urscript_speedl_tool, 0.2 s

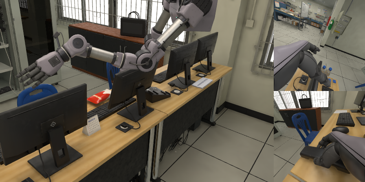R -82 859 1879, -53 78 34, 54 0 84, 35, tips 15 25 124, 23 75 125, 5 75 125, -13 73 121, -33 71 109. L -415 384 937, -79 59 15, 19 1 98, 96, tips 15 12 123, 26 -105 124, 5 -106 125, -16 -106 122, -40 -102 103. Base. Camera 894, 2 43 90, 100 -4 0

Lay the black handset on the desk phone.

speedl(in_tool([0.056, 0.025, -0.035, 0.06, 0.02, -0.06]), a=5) # right
rq_move(202) # right
set_thumb([0.000, 0.000, 0.000]) # right
set_index([0.000, 0.000, 0.000]) # right
set_middle([0.000, 0.000, 0.000]) # right
set_ring([0.000, 0.000, 0.000]) # right
set_little([0.000, 0.000, 0.000]) # right
speedl(in_tool([0.000, 0.000, 0.000, 0.00, 0.00, 0.00]), a=5) # left
rq_move(0) # left
set_thumb([0.000, 0.000, 0.000]) # left
set_index([0.000, 0.000, 0.000]) # left
set_middle([0.000, 0.000, 0.000]) # left
set_ring([0.000, 0.000, 0.000]) # left
set_little([0.000, 0.000, 0.000]) # left
set_base([0.000, 0.000, 0.00])
